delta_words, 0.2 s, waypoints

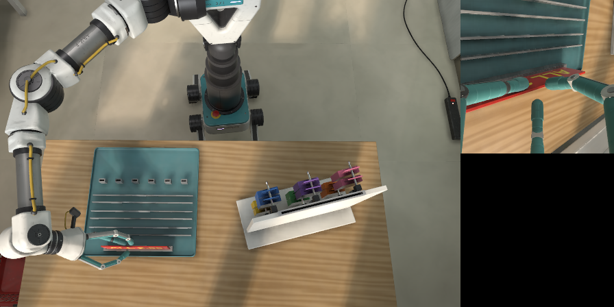R -308 1058 40, 64 77 -1, 66 -56 -49, 23, tips 0 -19 200, 15 9 199, -16 9 199. Base. Camera 1139, 0 95 30, 100 0 0

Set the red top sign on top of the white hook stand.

R right 12 down 15 away 4 tipaway 0 open 1t500500500i500500500m500500500 B500500500
